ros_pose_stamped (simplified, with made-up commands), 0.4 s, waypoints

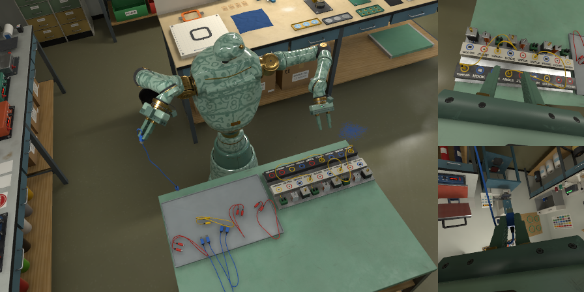R 524 -484 608, 47 -70 -54, 83 56 -1, 14. L 462 385 241, 70 -7 -71, -9 -100 1, 40. Base. Camera 1535 -382 1640, -63 12 -77, 29 95 -9
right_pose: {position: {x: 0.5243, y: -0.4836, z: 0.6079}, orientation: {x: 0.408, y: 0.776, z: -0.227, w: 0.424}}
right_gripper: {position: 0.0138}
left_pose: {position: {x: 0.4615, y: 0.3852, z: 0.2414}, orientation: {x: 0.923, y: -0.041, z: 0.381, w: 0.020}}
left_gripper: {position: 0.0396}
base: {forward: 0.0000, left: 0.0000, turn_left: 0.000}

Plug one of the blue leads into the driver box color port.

right_pose: {position: {x: 0.5236, y: -0.4948, z: 0.6104}, orientation: {x: 0.412, y: 0.772, z: -0.232, w: 0.425}}
right_gripper: {position: 0.0002}
left_pose: {position: {x: 0.4618, y: 0.3853, z: 0.2413}, orientation: {x: 0.923, y: -0.041, z: 0.381, w: 0.020}}
